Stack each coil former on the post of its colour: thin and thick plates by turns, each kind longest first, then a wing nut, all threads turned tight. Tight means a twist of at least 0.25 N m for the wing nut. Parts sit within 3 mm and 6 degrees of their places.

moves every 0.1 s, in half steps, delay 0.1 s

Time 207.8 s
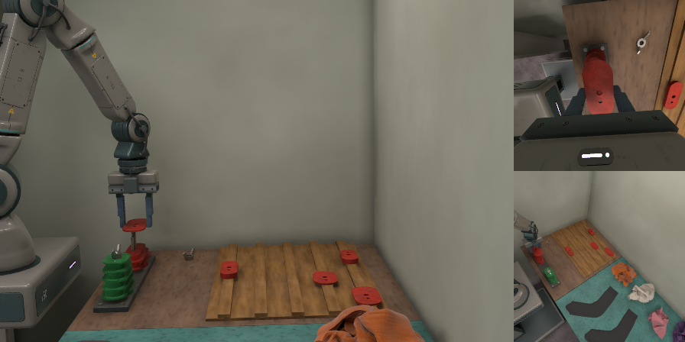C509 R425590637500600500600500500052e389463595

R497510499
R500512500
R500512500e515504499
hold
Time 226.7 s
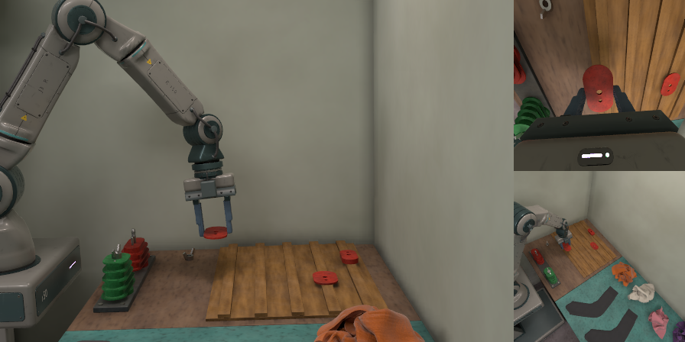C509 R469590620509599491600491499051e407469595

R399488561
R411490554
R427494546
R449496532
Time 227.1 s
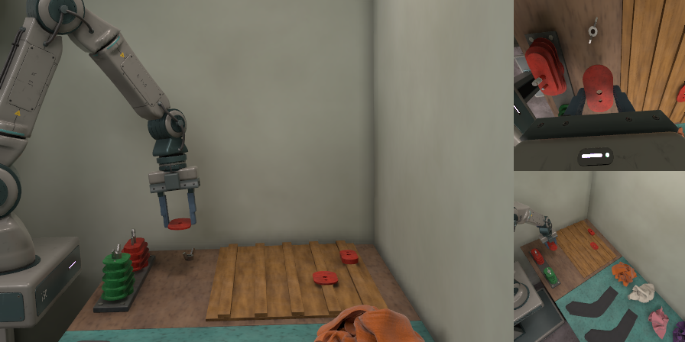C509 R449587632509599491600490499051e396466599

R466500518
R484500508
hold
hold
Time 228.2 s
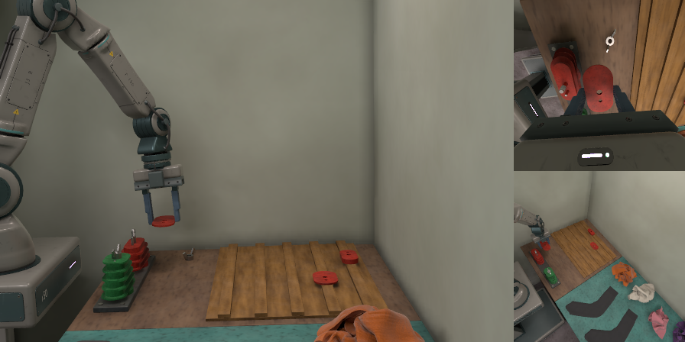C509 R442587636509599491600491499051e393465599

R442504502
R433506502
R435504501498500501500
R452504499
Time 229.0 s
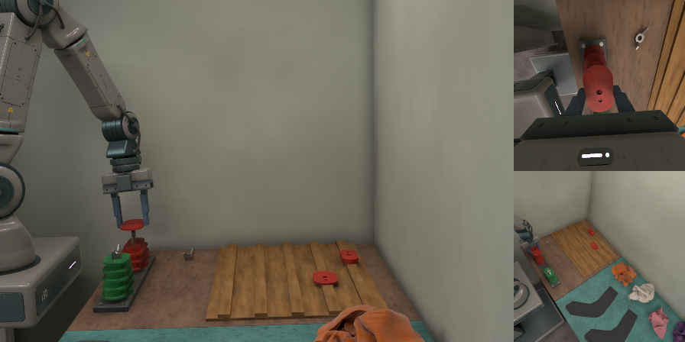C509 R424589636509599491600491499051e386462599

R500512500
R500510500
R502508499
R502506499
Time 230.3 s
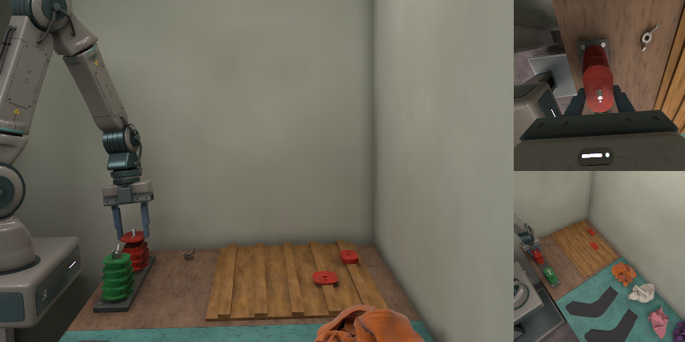C509 R425598636509599491600491499051e393466605

R500508500
hold
hold
R500500500500500500500
hold
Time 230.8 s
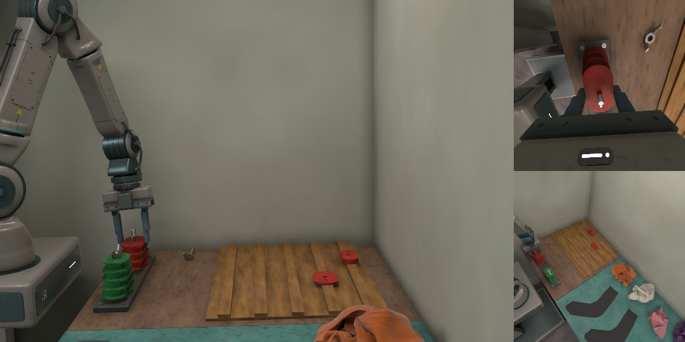C509 R425599637509599491600491499051e393466605

hold
hold
R500500500500500500510
hold
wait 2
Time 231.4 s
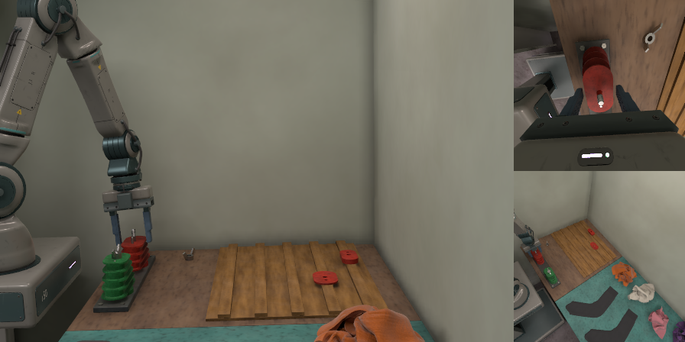C509 R425600637509599491600491500061e393466605

R500496500
R499488498
R501472497
R502450499
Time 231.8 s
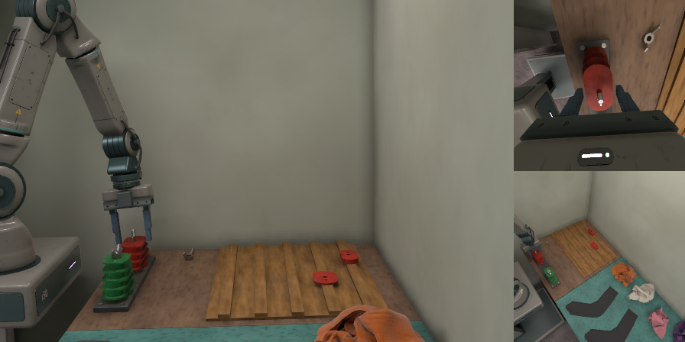C509 R425597636509599491600491499061e391465603

R512436501
R540438499
R572456498503500501500
R600482496507500501500
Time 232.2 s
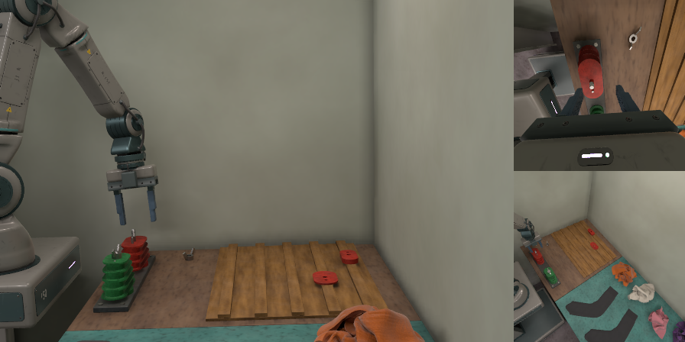C509 R432585636509599492600491499061e386462597

R614502498509500500489
R619512498511500499500
R619516498515498499500
R619518498517498498500
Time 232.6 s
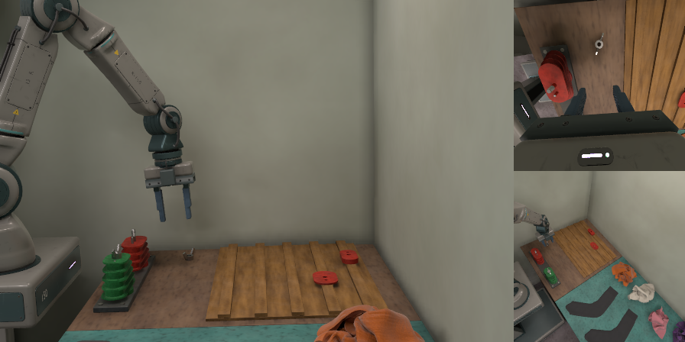C509 R456586635509600500600491499050e400467598

R619518498517498498500
R618518500517498498500e584542475
R617518499519498497500
R619518498519500497500
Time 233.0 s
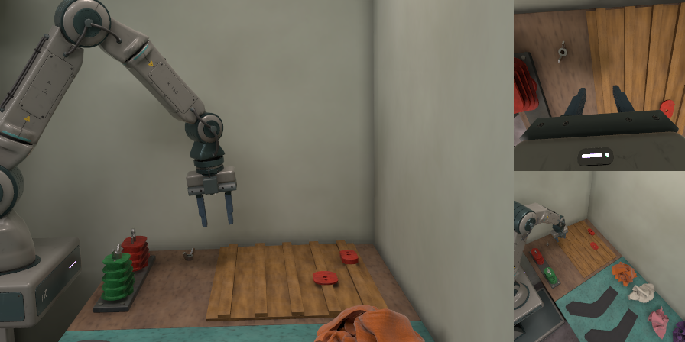C509 R481590635510599512600490499050e418475593

R618518500520500499500
R616518501520498499500
R617518499519498497500
R616518501519498497500
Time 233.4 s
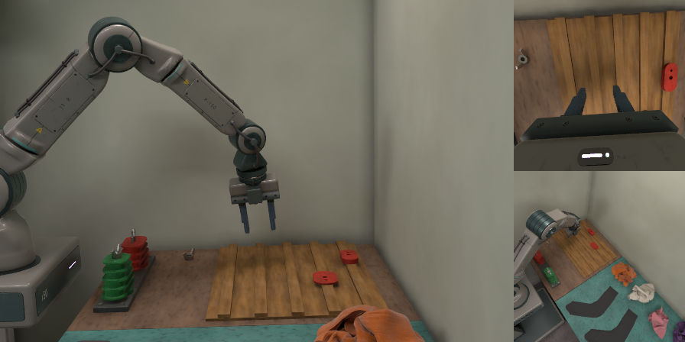C509 R505594634511596526599489499050e434489587

R616518501517498498500e573588470
R617518499517500498500
R614518498515500499500
R609520501512498498500
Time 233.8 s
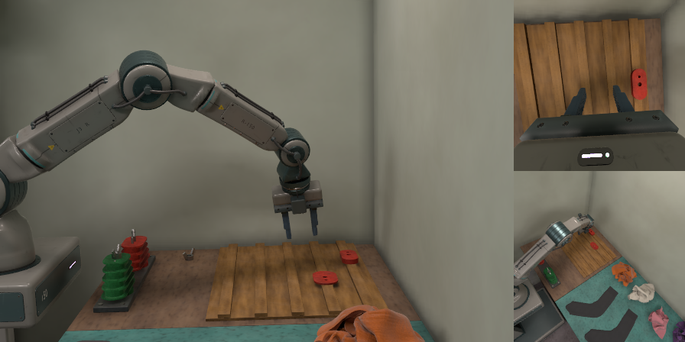C509 R530597633511592537599489498050e448508582

R601524503511498499500
R589526500508500498500
R570524499
R547518500
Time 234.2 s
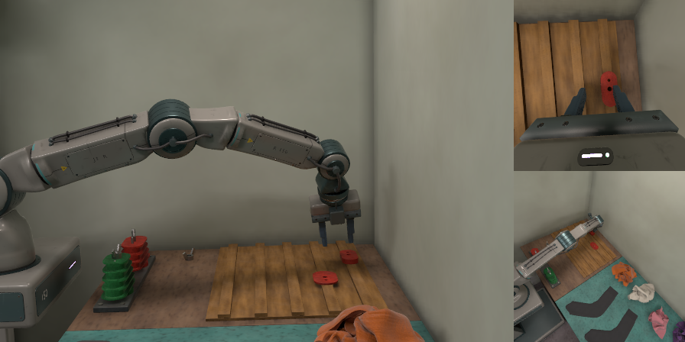C509 R548603633511590542599489499050e457533588

R527510499
R512504501
hold
hold
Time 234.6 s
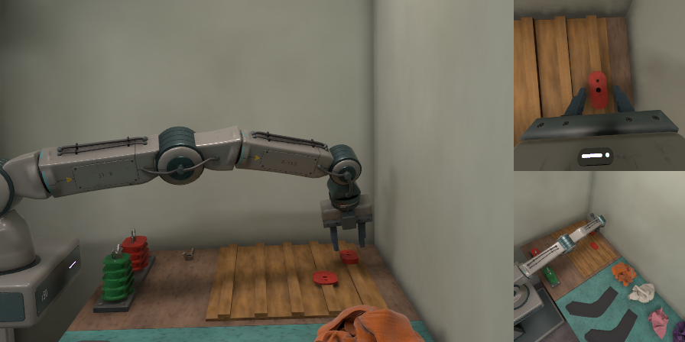C509 R551604633512590542599488498050e459542591

hold
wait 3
R500504500
R500510500500498500500
R500520500
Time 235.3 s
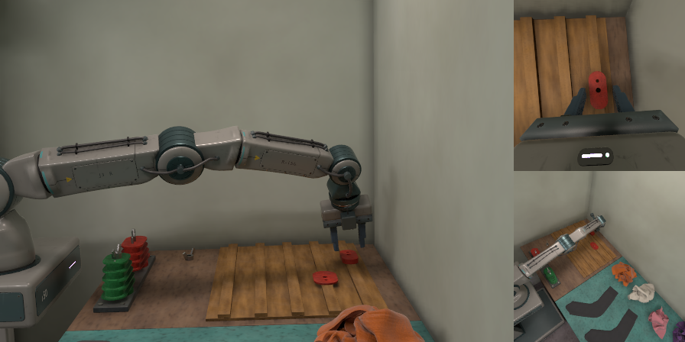C509 R551605633512590542599488499050e459543592

R500528500
R500524500
R500516500
hold
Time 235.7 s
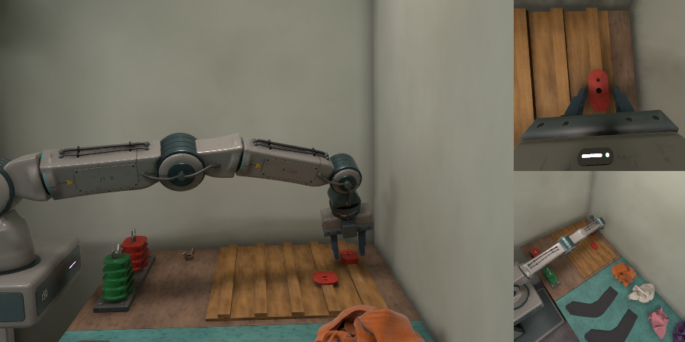C509 R551610633511590542599488499050e459546592

R500504500500498500478
R500500500
hold
hold
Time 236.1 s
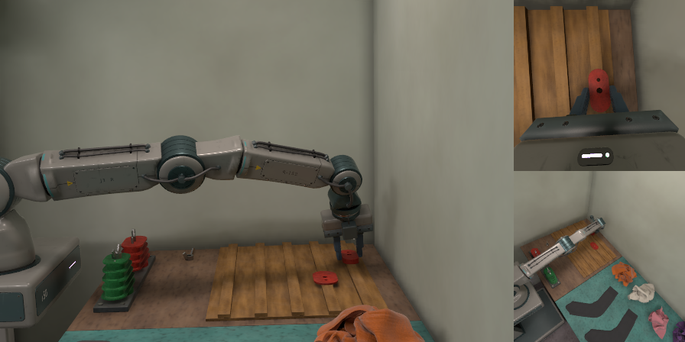C509 R551610633511590542599488500038e459547592

hold
R499490498
R497478499
R489458501
R476446502
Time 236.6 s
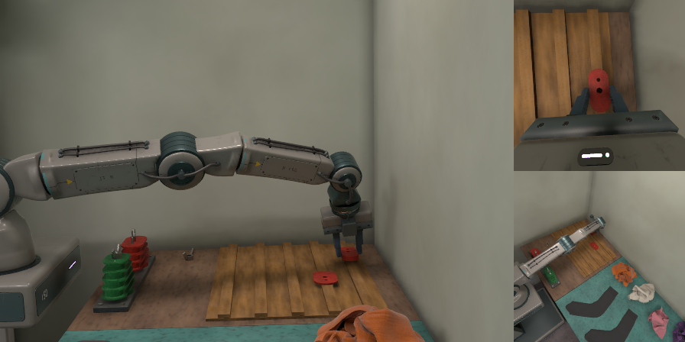C509 R550606633511590542599488500038e459541591

R449442502502488499500
R420452504502470499500
R396466508501442502500e475422457
R385478509499420503500e484456466
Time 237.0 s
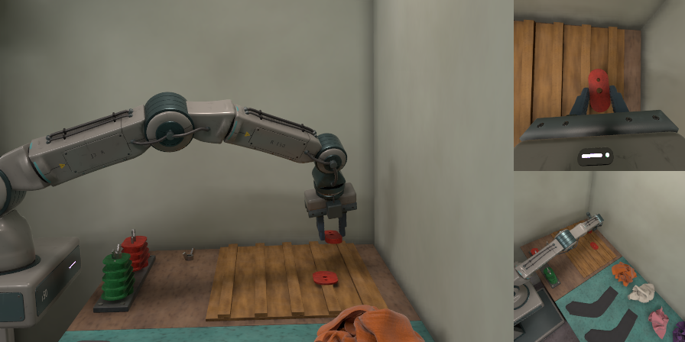C509 R536596634503590544597487521038e454520582

R386486507501404502500
R391488504501398502500
R398490500500396500500
R402490500500396500500
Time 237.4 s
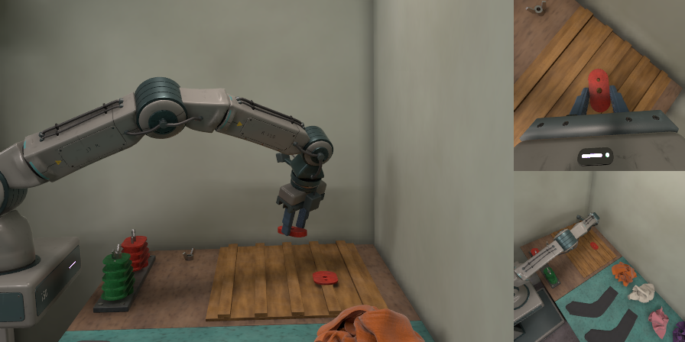C509 R513594635474590535561487578038e452516580

R407490500499396503500
R412490497499398503500e495490521
R416492495500398500500
R418492494500396500500
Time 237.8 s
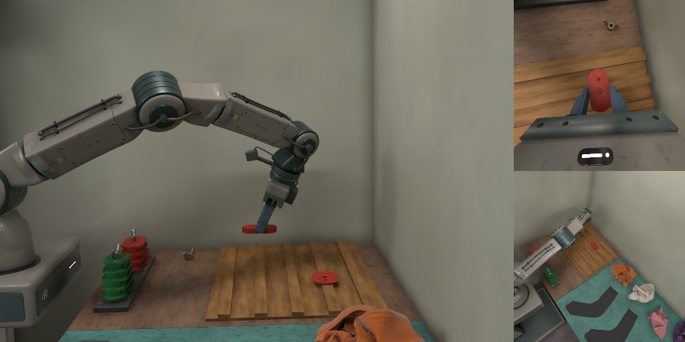C509 R495592635458590508493488599038e450512583

R418490496498396501500
R420490495498398501500e477462517
R418488494500400500500e473456510
R414488496501400502500e468450508
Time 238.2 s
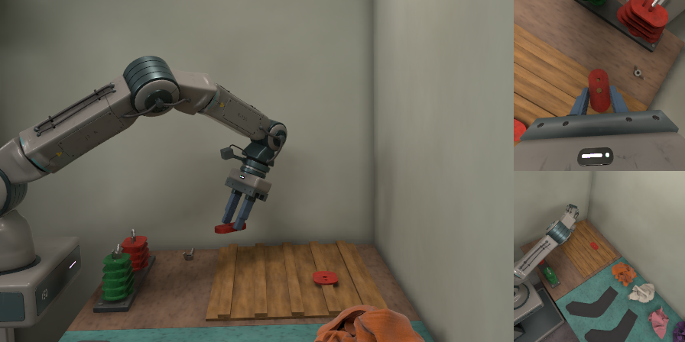C509 R478590634463590477428488569038e445504587

R407488500501400502500e462444509
R400488504500406500500e457444505
R395486504500428500500e456446503
R396486505500452500500e459452504
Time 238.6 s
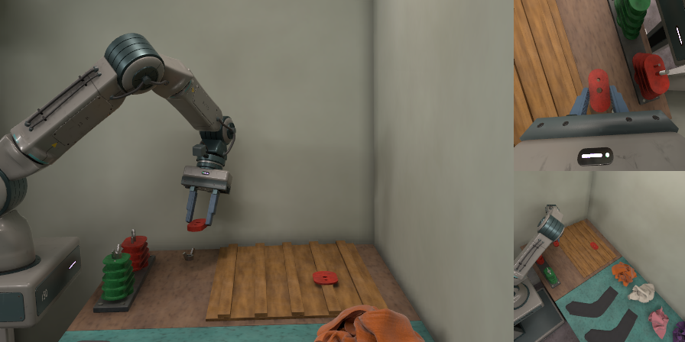C509 R458587635485590459401488511038e437492588

R408490506499476503500
R423494505
R447496503
R467498502500502500500
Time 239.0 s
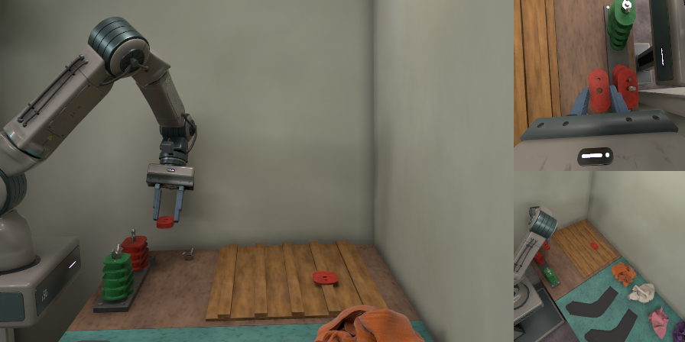C509 R442586636489590457401488500038e431486590

R485500501
hold
hold
hold
hold
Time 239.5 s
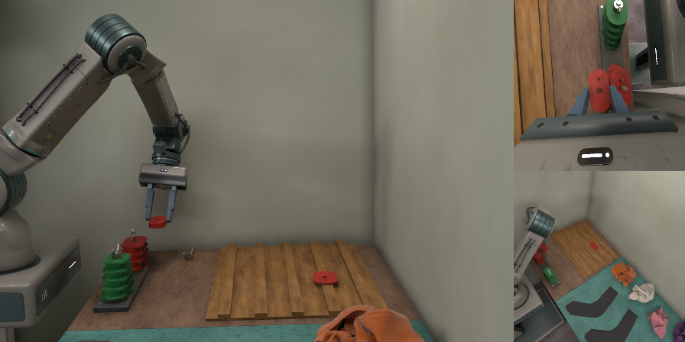C509 R440586636489590457401488500038e430485590

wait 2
R493500499
R482500500
R467500502
R454500502500502500500
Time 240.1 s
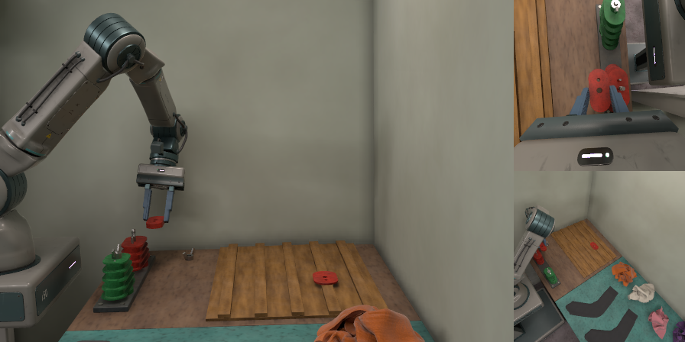C509 R436586637489590458401488501038e429484590

R446502501e488490502
R448502500
R461502498
R475500500
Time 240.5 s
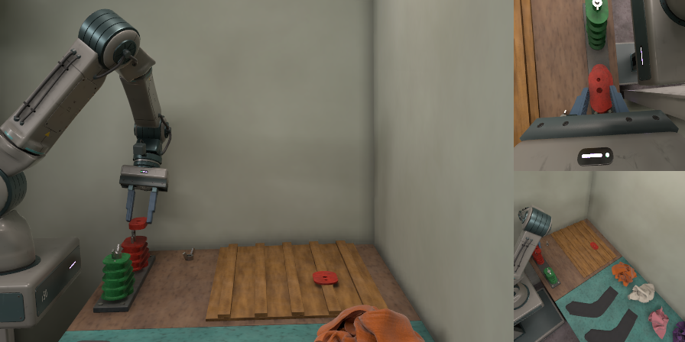C509 R426587637489590458401488501038e426482591

R488504499
R496510502
R500512500
R500512500
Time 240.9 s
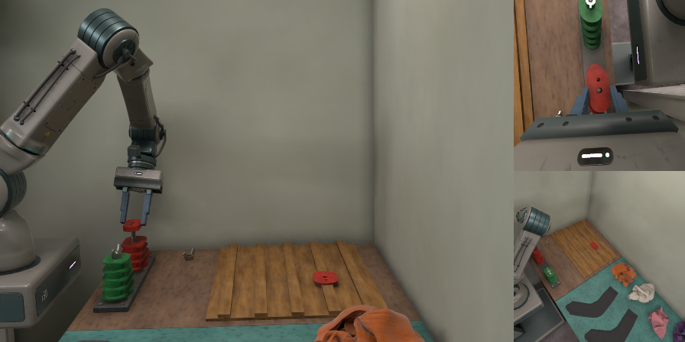C509 R425588637489590458401488501038e427483592

hold
hold
hold
R500506500
R500514500
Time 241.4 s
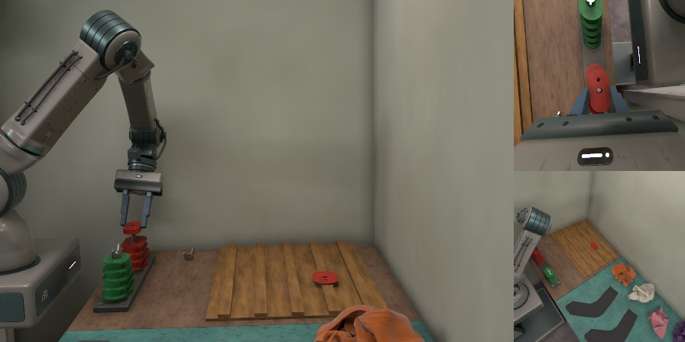C509 R424589637489590458401488501038e427483593

R500524500
R500530500
R500526500
R500518500
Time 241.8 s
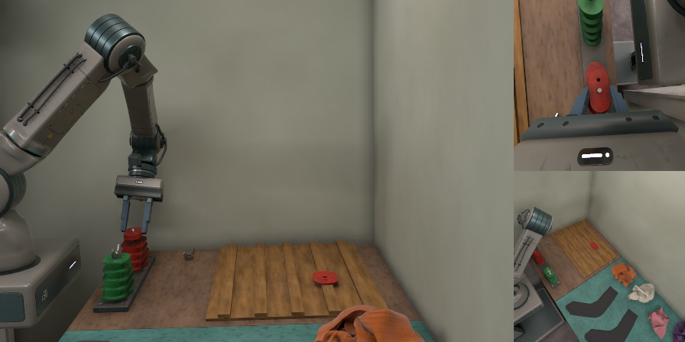C509 R425595637489590458401488501038e430486595

R500508500
hold
hold
R500500500
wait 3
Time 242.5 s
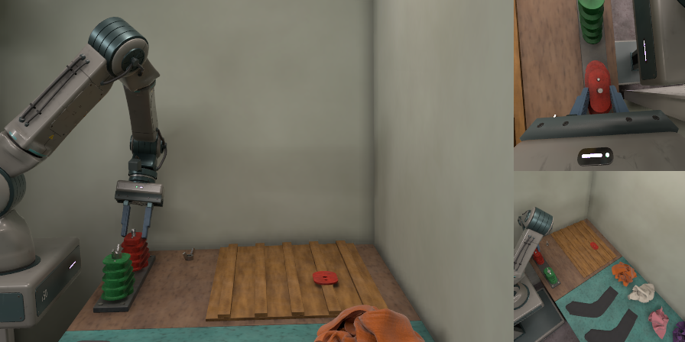C509 R425596637489590458401488501038e430486595

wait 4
R500500500500500500511
hold
hold
hold
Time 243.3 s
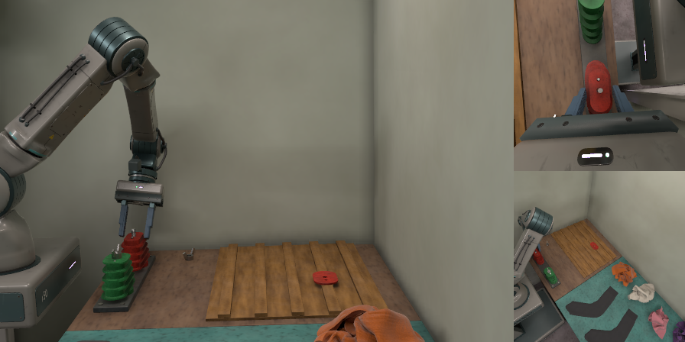C509 R425596637489590458401488501049e430486595

R500498500
R500490500
R500476500
R502454499
R511440494
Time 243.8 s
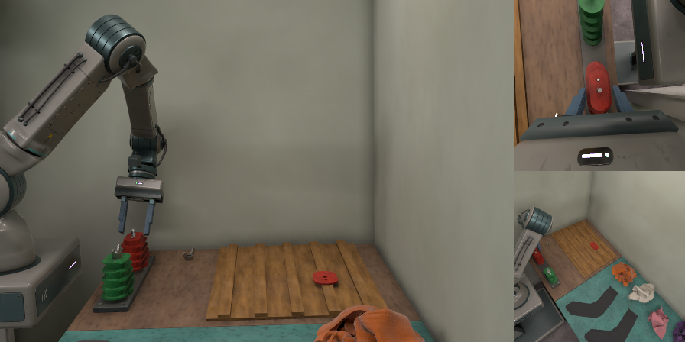C509 R425591637489590458401488501049e428483593

R543446484502502499500
R578468472504502500512
R601492464506500499500e516510453
R609508462510500497500e526520452
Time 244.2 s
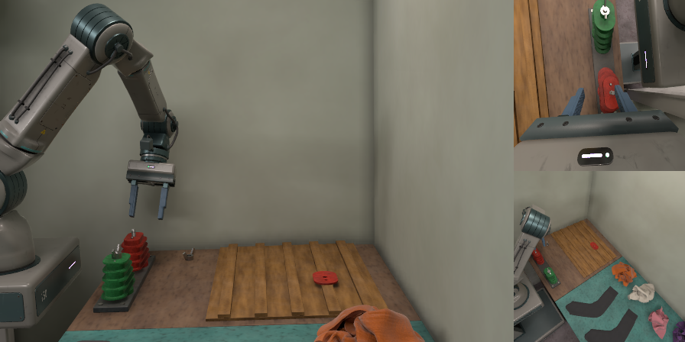C509 R438583632489591460401488501061e425481585

R612518463512500496500
R610522464513500495500
R608524465515500494500
R610524464516500496500e528534455
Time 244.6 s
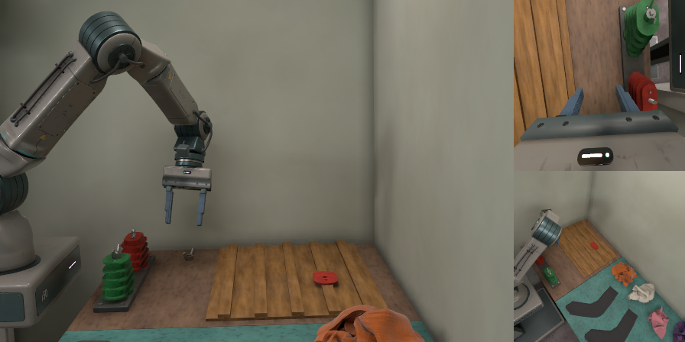C509 R461588624491595469400491501061e431486576

R610524464518500495500e532540454
R610526464518500495500e531544456
R608524465517500493500e531544461
R609524467517500493500e531548465
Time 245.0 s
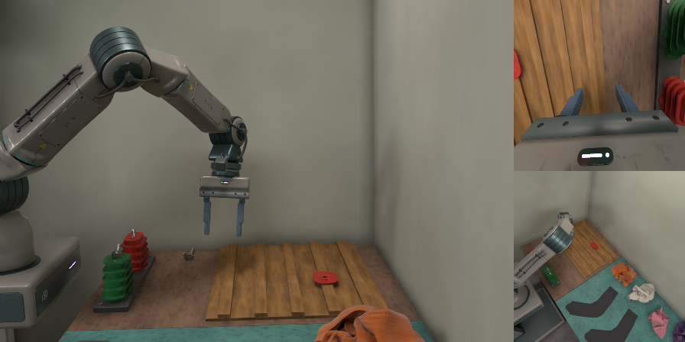C509 R484593616494598481400494500061e438495567

R611524466517500493500e531552470
R609524467515500494500e533560473
R608524465515500494500
R606524466513500495500
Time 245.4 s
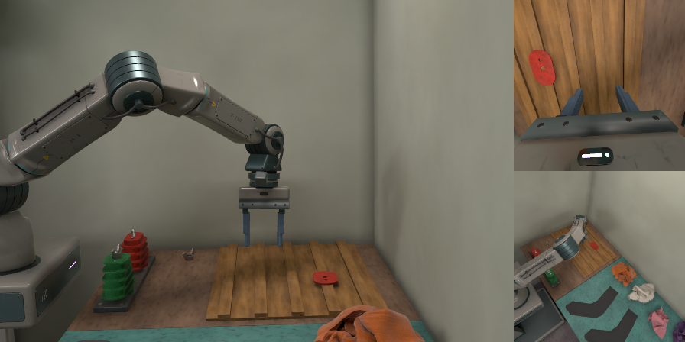C509 R506597608497600492400497500061e445507561

R603524468512500496500
R594526472510500497500
R582528475507500496500
R567528478
